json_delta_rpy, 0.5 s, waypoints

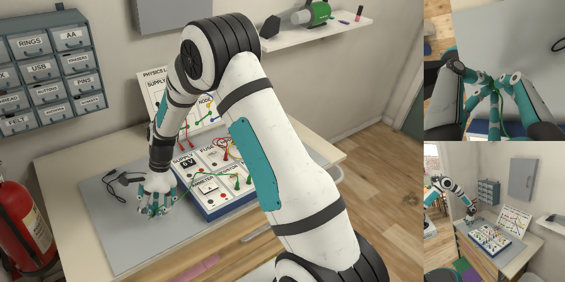R 550 87 60, -15 25 -96, 49 -82 -29, 39, tips 0 -26 133, 10 -1 140, 17 23 150, -16 23 150, -11 -2 140. Base. Camera -35 255 811, 66 -41 -63, -52 -85 1

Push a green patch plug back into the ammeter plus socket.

{"arm": {"grip": 0.13, "thumb": {"thumb_x": 0.0, "thumb_y": -0.2, "thumb_z": 0.4}, "index": {"index_x": -9.6, "index_y": 0.9, "index_z": -5.7}, "middle": {"middle_x": -10.0, "middle_y": -14.6, "middle_z": -1.7}, "ring": {"ring_x": 10.0, "ring_y": -14.5, "ring_z": -1.7}, "little": {"little_x": 10.2, "little_y": 1.1, "little_z": -6.2}}, "base": {"forward": -0.1, "left": 0.0, "turn_left": 0.0}}
